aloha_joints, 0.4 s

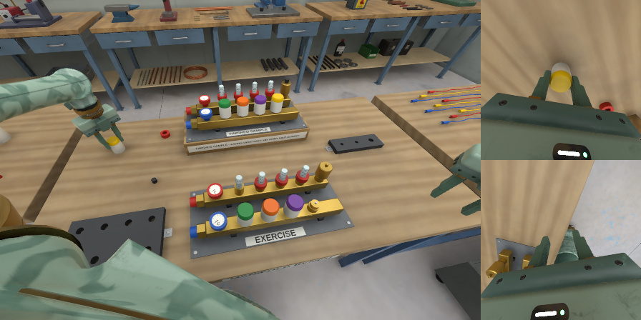R joints 100 57 -93 99 -123 108 33, 488 -314 1023, 0 0 -100, -42 -91 0, 45. L joints 76 85 -86 73 119 -88 -87, 381 636 922, 0 0 -100, 98 -20 0, 39. Torso joints 347. Base. Head 24 50. Camera 134 31 1379, 59 26 -77, 40 -92 0
[1.335, 1.475, -1.505, 1.274, 2.075, -1.541, -1.527, 0.35, 1.738, 0.994, -1.629, 1.736, -2.144, 1.884, 0.571, 0.41, 0.347, 0.000, 0.000, 0.000, 0.413, 0.871]

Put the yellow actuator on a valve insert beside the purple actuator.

[1.359, 1.493, -1.485, 1.315, 2.081, -1.595, -1.480, 0.27, 1.738, 0.995, -1.629, 1.736, -2.144, 1.883, 0.571, 0.41, 0.347, 0.000, 0.000, 0.000, 0.413, 0.871]
